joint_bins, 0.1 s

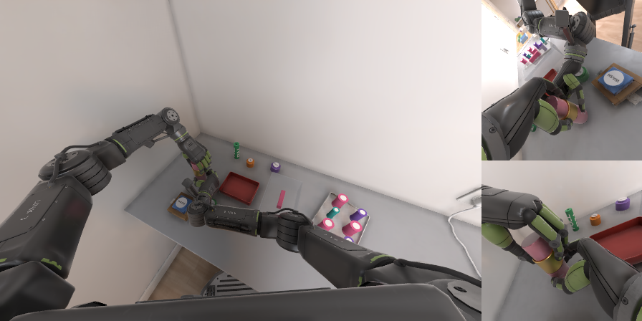R joints 36 -8 -81 69 -33 -77 164, 518 147 53, 69 54 -48, 61 -79 -2, 39, tips 16 20 124, 24 74 126, 6 73 125, -10 43 56, -22 42 51. L joints 73 26 -82 52 114 -89 -104, 520 153 107, 1 -1 -100, 61 79 0, 42, tips 15 -15 124, 21 -72 125, 4 -73 125, -13 -71 122, -28 -73 109. Torso joints 454. Base. Head -3 50. Camera 101 -3 639, 65 -4 -76, -6 -100 0

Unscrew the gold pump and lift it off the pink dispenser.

128 128 128 128 128 128 128 65 128 128 128 128 128 128 128 128 128 128 128 128 128 128 128 123 143 131 152 123 156 169 65 129 123 126 128 131 127 128 130 127 128 128 128 128 128 128 128 128 128 128 128 128
